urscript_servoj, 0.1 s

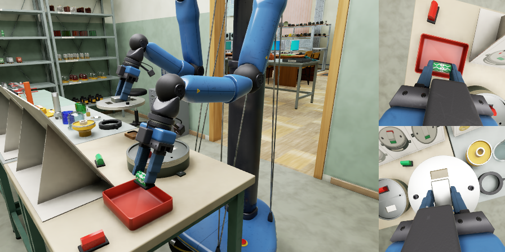R joints 6 -16 137 -2 -96 4, 402 -257 187, 42 -8 -91, -19 -98 0, 44. L joints -4 15 84 0 -73 1, 623 180 82, 42 -3 -91, -6 -100 0, 43. Torso joints 731. Base. Camera 962 671 399, -68 -66 -31, -69 72 -2
servoj([0.1027, -0.2711, 2.3913, -0.0367, -1.6824, 0.0761]) # right
rq_move(136) # right
servoj([-0.0652, 0.2608, 1.4605, -0.0019, -1.2820, 0.0106]) # left
rq_move(139) # left
set_torso([0.731])
set_base([0.000, 0.000, 0.0000])

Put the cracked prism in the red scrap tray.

servoj([0.1003, -0.2729, 2.4006, -0.0384, -1.6860, 0.0777]) # right
rq_move(160) # right
servoj([-0.0648, 0.2585, 1.4641, -0.0012, -1.2829, 0.0100]) # left
rq_move(163) # left
set_base([0.000, 0.000, -0.0001])
